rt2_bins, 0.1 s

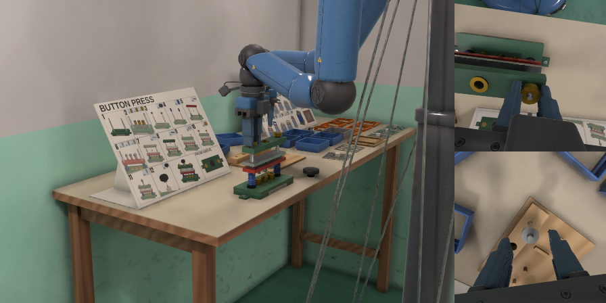R 569 -328 117, 0 0 -100, -71 -70 0, 50. L 363 85 158, 0 0 -100, 9 100 0, 25. Base. Camera -395 1359 502, 53 -81 -25, -83 -55 0

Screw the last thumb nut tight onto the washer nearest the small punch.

0 128 128 128 128 128 128 120 128 128 128 128 128 125 157 128 128 128
